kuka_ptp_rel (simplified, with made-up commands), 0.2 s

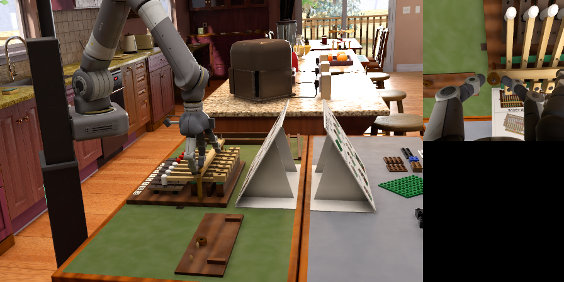R joints 55 26 -5 116 -8 44 -124, 301 -411 139, 0 0 -100, 64 77 0, 34, tips 0 -30 176, 30 124 157, 0 27 178, -30 124 157. Torso joints 787. Base. Camera -164 -1785 627, 34 90 -27, 93 -37 -6

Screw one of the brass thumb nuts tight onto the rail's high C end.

PTP_REL {A1 0.34, A2 -0.08, A3 0.41, A4 0.17, A5 -0.29, A6 -0.20, A7 -1.65}
GRIP(33.4)
